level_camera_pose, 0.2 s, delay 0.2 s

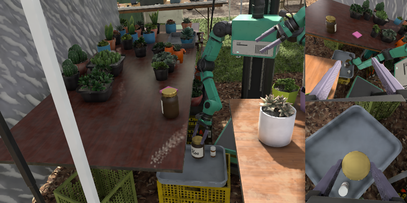R 185 1019 1374, -39 89 -24, -53 0 85, 70. L 488 418 1287, -77 59 24, 4 -33 94, 80. Camera 1443, -5 47 88, 100 10 0
R546755594461589476447500585070 L622604572423559524504467594080

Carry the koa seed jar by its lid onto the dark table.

R551747581465589469433500574060
